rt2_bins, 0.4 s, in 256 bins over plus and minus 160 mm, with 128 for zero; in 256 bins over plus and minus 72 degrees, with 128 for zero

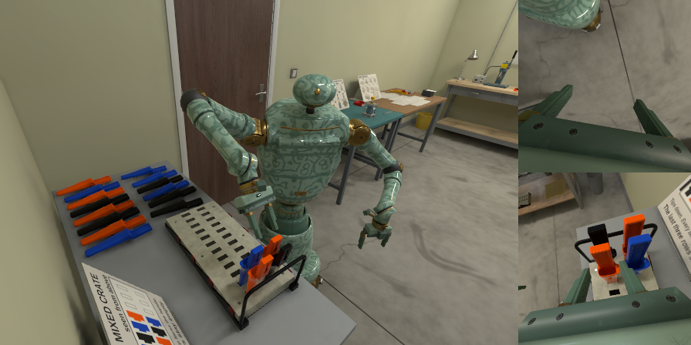R 581 -257 988, 52 31 -79, 50 -86 0, 52. L 339 326 627, 0 0 -100, 0 100 0, 110. Base. Camera 1150 -399 1515, -85 16 -49, 16 99 6

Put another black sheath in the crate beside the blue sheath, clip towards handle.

0 121 124 138 128 128 128 135 128 128 128 128 128 128 0 128 128 128
